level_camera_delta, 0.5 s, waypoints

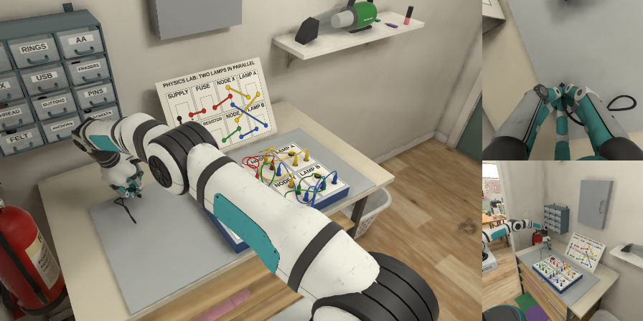R -316 751 773, 20 96 22, -64 29 -71, 2, tips 0 -11 147, 9 -5 147, 6 6 147, -5 6 146, -9 -4 147. Base. Camera 811, 1 63 77, 100 -1 0

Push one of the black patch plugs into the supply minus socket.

R500492499500500500498t500511496i492505495m494492494r506493494l508503495
